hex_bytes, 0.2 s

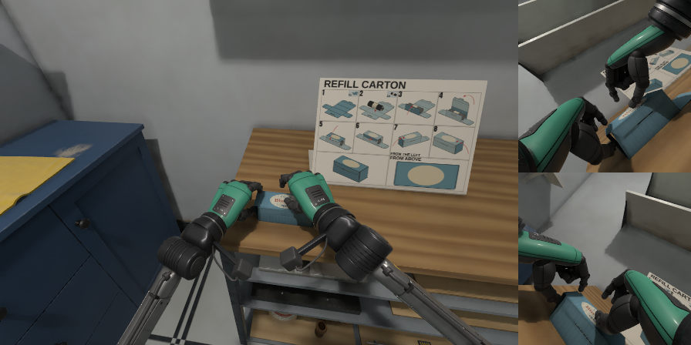R 55 349 374, -26 69 67, -25 -72 64, 12, tips 14 28 124, 15 67 125, 6 43 75, -10 40 66, -21 39 60. L -15 376 382, 38 64 67, -32 77 -55, 19, tips 15 -22 124, 15 -70 126, 6 -44 74, -10 -40 66, -21 -39 60. Base. Camera 427, -1 61 79, 100 2 0

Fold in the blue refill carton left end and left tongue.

8047FC8048008008009FD8047F27FE80080080080080080080080080080080080080A7F57F8800800800F438067F4806800800800800800800800800800800800800800800800
